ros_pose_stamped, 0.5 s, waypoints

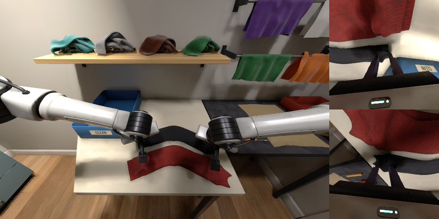R 459 -212 22, 46 -25 -85, 48 87 0, 36. L 491 115 23, 50 19 -85, -37 93 -1, 36. Base. Head 0 38. Camera 156 0 451, 79 0 -61, 0 -100 0
right_pose: {position: {x: 0.4589, y: -0.2123, z: 0.0221}, orientation: {x: 0.241, y: 0.931, z: -0.067, w: 0.265}}
right_gripper: {position: 0.0356}
left_pose: {position: {x: 0.4906, y: 0.1153, z: 0.0227}, orientation: {x: -0.180, y: 0.944, z: 0.049, w: 0.273}}
left_gripper: {position: 0.0364}
base: {forward: 0.0000, left: 0.0000, turn_left: 0.000}
head: {pan: -0.002, tilt: 0.659}

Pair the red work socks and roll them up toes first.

right_pose: {position: {x: 0.4044, y: -0.2064, z: 0.0705}, orientation: {x: 0.238, y: 0.959, z: -0.040, w: 0.148}}
left_pose: {position: {x: 0.4453, y: 0.1330, z: 0.0994}, orientation: {x: -0.135, y: 0.973, z: 0.032, w: 0.185}}
